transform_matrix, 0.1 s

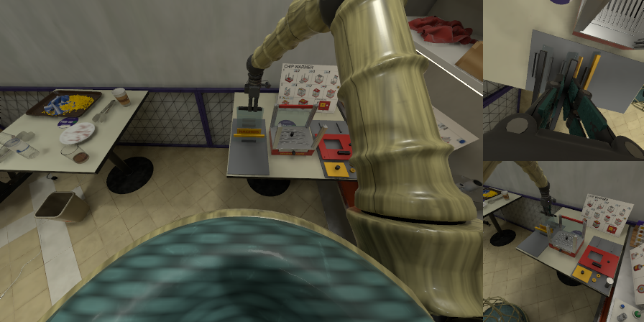R 905 -53 200, 2 1 -100, -100 5 -2, 11. Base. Camera 124 1 767, 58 1 -81, 1 -100 0
matrix: -0.046 -0.999 0.018 0.905 -0.999 0.046 0.008 -0.053 -0.009 -0.018 -1.000 0.200; gripper: 0.011
base: 0.000 0.000 0.000

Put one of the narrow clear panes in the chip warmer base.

matrix: -0.172 -0.985 0.016 0.895 -0.985 0.172 0.014 -0.066 -0.016 -0.013 -1.000 0.245; gripper: 0.000
